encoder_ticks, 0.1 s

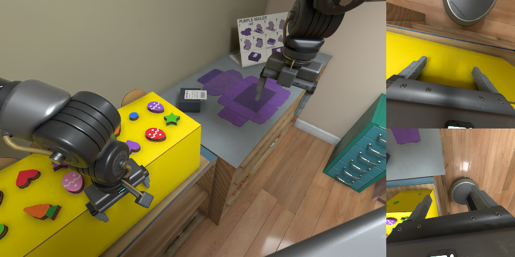R joints 141 49 -129 120 -76 28 27, 433 -366 350, 1 1 -100, -80 -60 -1, 96. L joints 111 4 -110 131 -67 1 -119, 366 75 198, 8 4 -100, -45 89 0, 110. Torso joints 757. Base. Head -18 47. Camera 124 -26 673, 65 -21 -73, -31 -95 0
3654,2605,585,3417,1179,2369,2354,96,3305,2093,797,3542,1282,2064,699,110,757,0,0,2048,1842,2581

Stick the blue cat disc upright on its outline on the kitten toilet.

3650,2601,585,3412,1180,2370,2353,96,3303,2106,788,3527,1276,2058,660,110,757,0,0,2048,1842,2581
